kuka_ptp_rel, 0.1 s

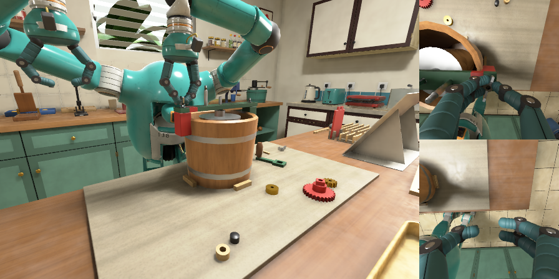R joints 129 88 -70 107 -63 109 -54, 431 -284 287, -2 -1 -100, 29 -96 0, 29, tips 0 -24 129, 12 22 131, -12 23 131. L joints 136 40 -74 87 -67 98 5, 460 -24 259, 1 -1 -100, 27 -96 1, 5, tips 0 13 145, 12 -5 146, -12 -13 145. Torso joints 385. Base. Camera 967 -123 296, -91 31 -28, 33 95 0

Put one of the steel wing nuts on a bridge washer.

R: GRIP(29.3)
L: PTP_REL {A1 -1.01, A2 -0.35, A3 1.55, A4 -0.04, A5 -0.85, A6 0.98, A7 -10.55}
L: GRIP(0.0)
